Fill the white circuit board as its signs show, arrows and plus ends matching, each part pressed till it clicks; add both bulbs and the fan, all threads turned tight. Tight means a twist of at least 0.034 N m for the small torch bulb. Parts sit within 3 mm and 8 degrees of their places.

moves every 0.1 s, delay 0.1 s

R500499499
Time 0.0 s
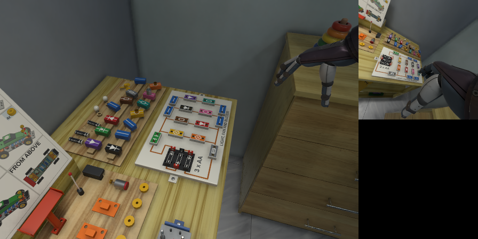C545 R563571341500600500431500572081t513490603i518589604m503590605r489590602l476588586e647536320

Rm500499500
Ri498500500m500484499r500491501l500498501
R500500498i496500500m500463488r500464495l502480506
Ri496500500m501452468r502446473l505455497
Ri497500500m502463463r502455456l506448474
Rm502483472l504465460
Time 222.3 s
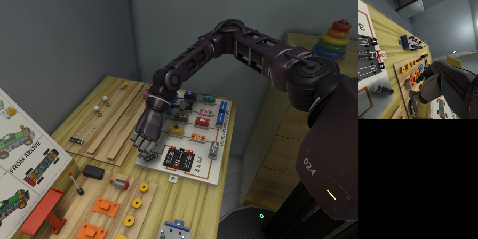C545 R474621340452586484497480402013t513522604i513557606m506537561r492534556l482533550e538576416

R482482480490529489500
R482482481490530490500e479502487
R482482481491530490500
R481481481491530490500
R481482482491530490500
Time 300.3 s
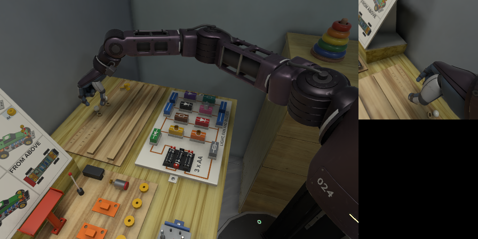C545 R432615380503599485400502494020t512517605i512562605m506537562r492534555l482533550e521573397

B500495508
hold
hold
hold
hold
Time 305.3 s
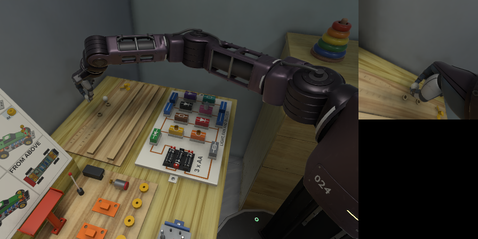C545 R426615390500600500416500554006t513527604i513552605m506538553r491536547l482535542e513574392

R501499499
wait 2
B496505498
B490514494
B482525489
B476535485
B470543482
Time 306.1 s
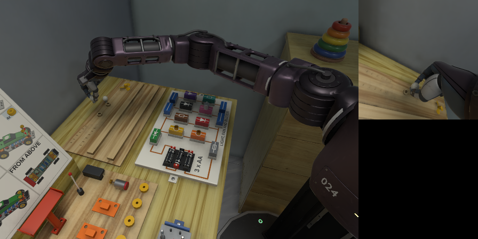C545 R435615390500600499417501556006t513527604i513552605m506538553r491536547l482535542e525574388

B466549480
B463553478
B463554477
B463554477
B465552478
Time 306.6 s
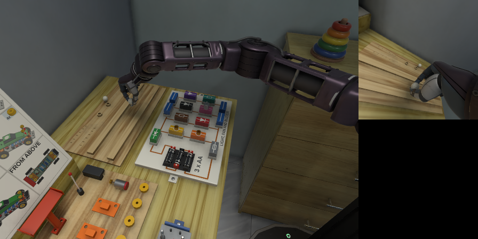C545 R470615384500600500422500562006t513527604i513552605m506538553r491536547l482535542e560574376

B468547480
B472541482
B477532486
B484523490
B491512495
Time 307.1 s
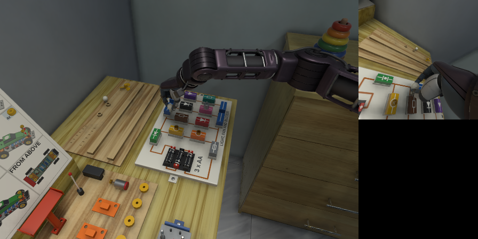C545 R497614378500600500426500567006t513527604i513552605m506538553r491536547l482535542e584575365

hold
hold
hold
hold
hold
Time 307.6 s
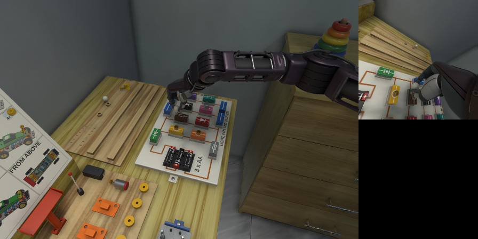C545 R499615378500600499426501567006t513527604i513552605m506538553r491536547l482535542e585574364

hold
hold
R500507492500502500500
R501515484500503500500
R500519483500503500500
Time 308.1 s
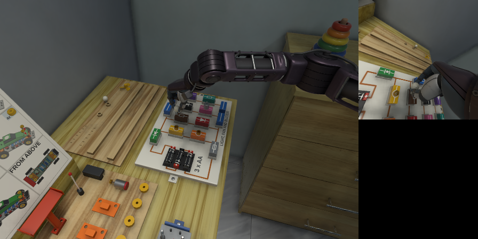C545 R499617376500600499427500569006t513527604i513552605m506538553r491536547l482535542e585575364

R501519489500503500500
R501512495
R501504498
hold
hold
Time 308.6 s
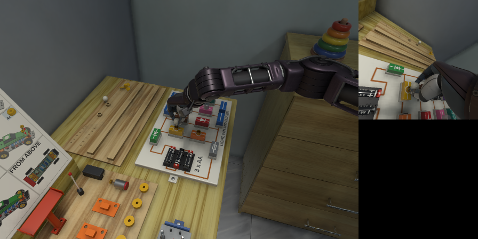C545 R499623372500600499429500571006t513527604i513552605m506538553r491536547l482535542e584577363

hold
hold
hold
R500498500
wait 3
R501502499501500500500
R501504499
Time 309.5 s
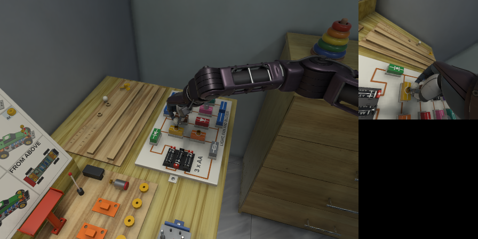C545 R499623372500600500429500571006t513527604i513552605m506538553r491536547l482535542e584577363

R501505499
R501503500
R501503500
R501502499
R501502499
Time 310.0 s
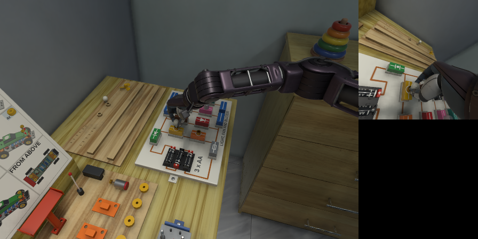C545 R499625372500600500429500571006t513527604i513552605m506538553r491536547l482535542e584578363

R501502499
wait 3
Rt501506498i501494498m500500501r500500501l500500501
Rt500496500i500504500m500500502
Rt498495500i501505500r500499502l500499502
Rt494497500i505503500m500500502r500499502
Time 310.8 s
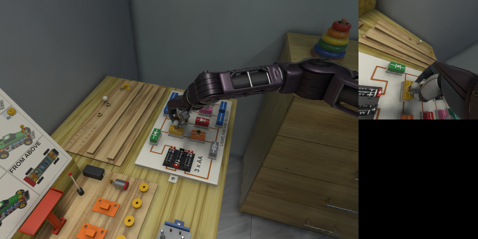C545 R499626372500600500429500571008t513525604i513554605m506538554r491536548l481535543e584578363

Rt490501500i509499500m500500502l501499502
Rt489505500i511495500r500500502
Rt493507500i508494500m500500502
Rt499509500i501492499
Rt507511499i496489498l500500501
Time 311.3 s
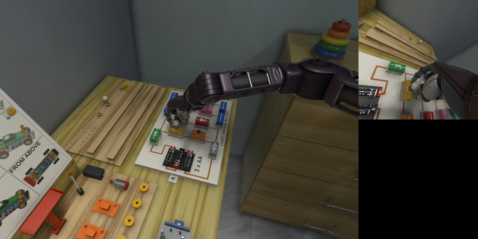C545 R499626372500600500429500571005t501528604i525552605m506538557r491535550l482534545e584578363

Rt510512498i493487496
Rt511507499i495491497m500500501r500500501
hold
Rt511508498i496491496
Rt509509497i495490496
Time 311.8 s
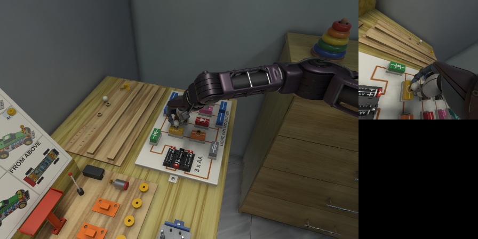C545 R499626372500600500429500571000t506531605i522549605m506538558r491535551l482534546e584578363

Rt510510496i495490495
Rt509511495i495489495
Rt509512495
Ri498487496
Rt506514495i499487496
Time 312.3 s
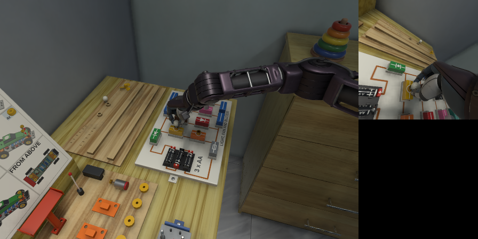C545 R499626372500600500429500571005t512527605i515552605m506538558r491535551l482534546e584578363

Rt502499500i498501500
Rt501496500i499504500
Rt500495500i500505500
Rt496497499i503503499
Rt491500500i508500500
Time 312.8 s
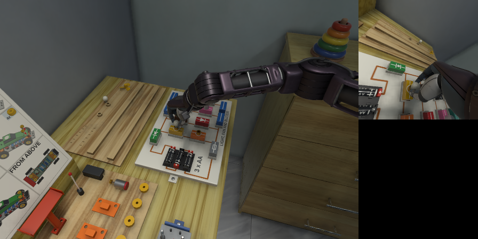C545 R499626372500600500429500571011t514523605i513556606m506538558r491535551l482534546e584578363

Rt487504500i511496500
Rt488506500i510494500
Rt495508499i504493499
Rt504511499i498490498
Rt510513498i494487496
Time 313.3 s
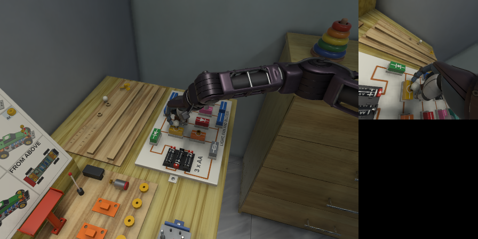C545 R499626372500600500429500571003t500529604i525550605m506538558r491535551l482534546e584578363

Rt512508499i495490497
Ri495491497
hold
R500500499t510508497i495490496
Rt510510496i495490495
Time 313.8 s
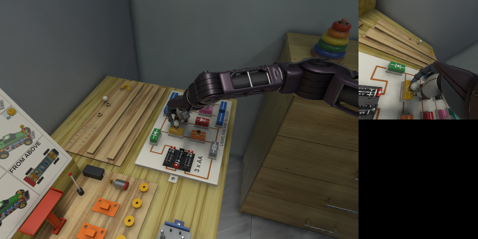C545 R499626372500600500429500571001t505530605i522550606m506538558r491535551l482534546e584578363

Rt510511496i495489495
Rt510512495i496489495
hold
Rt508514495i498488496
Rt503500500i497501500
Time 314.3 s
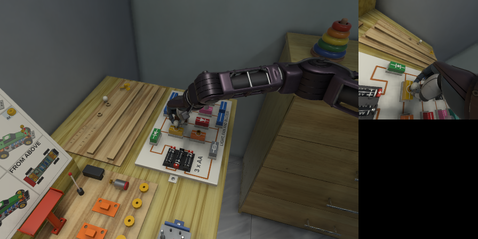C545 R499626372500600500429500571006t512527604i515552605m506538558r491535551l482534546e584578363

Rt502497500i498503500
Rt501496500i499505500
Rt499497500i502503500
Rt493499500i506502500
Rt489502500i511498500
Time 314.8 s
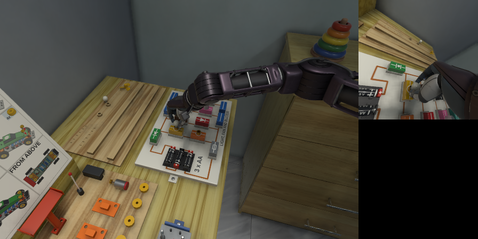C545 R499626372500600500429500571012t513523604i513557605m506538558r491535551l482534546e584578363

Rt487505500i511495500
Rt492507500i507493500
Rt500509499i500491498
Rt508513498i495488497
Rt511513498i494487496
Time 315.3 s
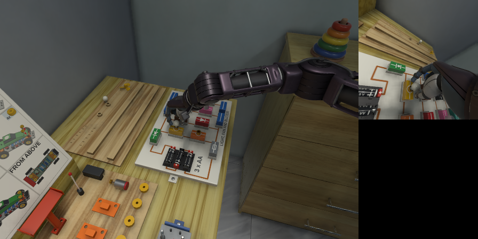C545 R499626372500600500429500571000t502531604i524548605m506538558r491535551l482534546e584578363

Rt511507499i495491498
Ri495492497
Rt511508498i495491496
R501500499t510510496i495491495
Rt511511496
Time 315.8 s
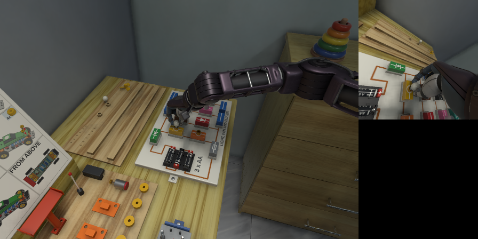C545 R499626372500600500429500571002t506529605i520550606m506538558r491535551l482534546e584578363

Rt510512495i496489495
Rt509513495
Ri498487496
Rt507514495
Rt502499500i497502500
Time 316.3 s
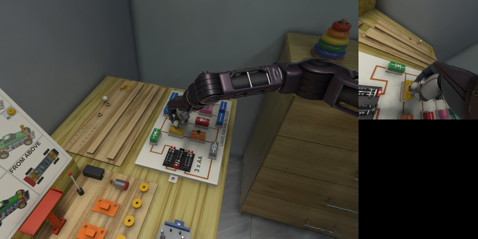C545 R499626372500600500429500571006t512527605i515552606m506538558r491535551l482534546e584578363

Rt501495500i498504500
Rt499495499i499505499
Rt496497500i504503500
Rt490501500i509500500
Rt487505500i512496500
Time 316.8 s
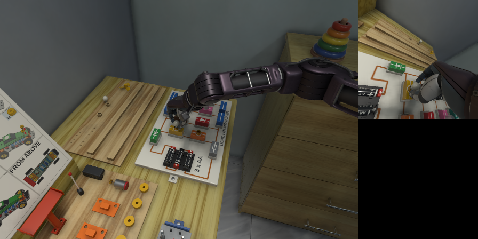C545 R499626372500600500429500571013t512522604i515557605m506538558r491535551l482534546e584578363

Rt490507500i510493500
Rt497508499i503492499
Rt506511499i497489498
Rt510513498i493487496
Rt511508499i494491497
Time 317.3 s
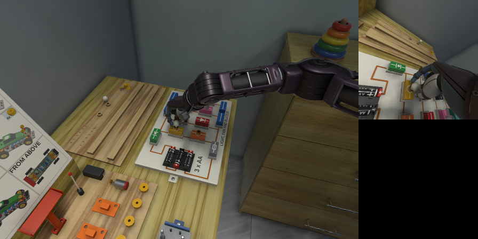C545 R499626372500600500429500571000t503531604i524548605m506538558r491535551l482534546e584578363

hold
Rt511508498
Rt510509497i496490496
Rt510510496
Rt510511495i496489495
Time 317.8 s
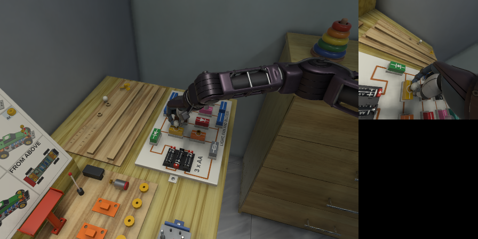C545 R499626372500600500429500571003t507529605i520550606m506538558r491535551l482534546e584578363

Rt509513495i496488495
hold
Rt507514495
Rt502500500i498501500
Rt501497500i499504500
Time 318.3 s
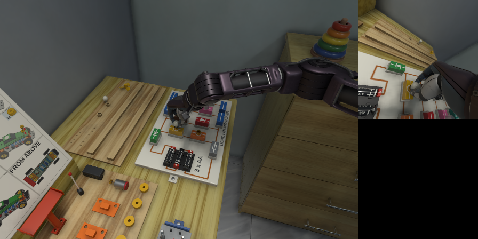C545 R499626372500600500429500571006t514527605i513552605m506538558r491535551l482534546e584578363

Rt500496500i499505500
Rt497497499i502503499
Rt492499500i507501500
Rt488503500i511497500
Rt488506500i511494500
